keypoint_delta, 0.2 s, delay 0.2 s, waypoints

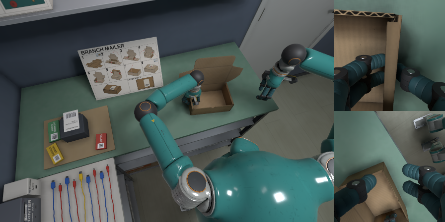R 445 694 459, 0 100 0, -23 0 -97, 31, tips 0 -24 145, 12 23 147, -12 24 147. L 149 913 527, 0 100 0, -99 0 -13, 3, tips 0 10 144, 12 -10 146, -12 -10 145. Base. Camera 959, 1 89 46, 100 -1 0

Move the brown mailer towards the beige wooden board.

R499501502501500502498499494t500501500i500500500m500500500 L498502501504500500495500499t500475485i500523489m500519491 B497568460
